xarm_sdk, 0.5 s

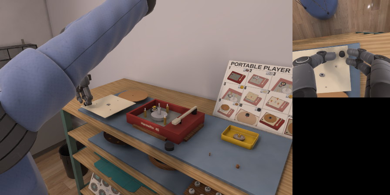R 569 255 65, 0 0 -100, 20 98 0, 27, tips 0 -26 159, 15 24 160, -15 24 160. Base. Camera 29 -657 506, 69 61 -39, 65 -76 -3
arm.set_servo_cartesian([568.7, 254.8, 65.0, -179.8, -0.1, 168.6])
arm.set_gripper_position(150)
arm.move_thumb(0.0, -25.6, 158.7)
arm.move_index(15.2, 23.9, 159.8)
arm.move_middle(-15.2, 23.6, 160.3)
base.move(0.0, 0.0, 0.0)

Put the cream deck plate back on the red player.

arm.set_servo_cartesian([569.6, 254.4, 49.2, -179.9, 0.0, 168.6])
arm.move_thumb(0.0, -26.2, 158.9)
arm.move_index(15.2, 24.0, 159.7)
arm.move_middle(-15.2, 23.7, 160.2)
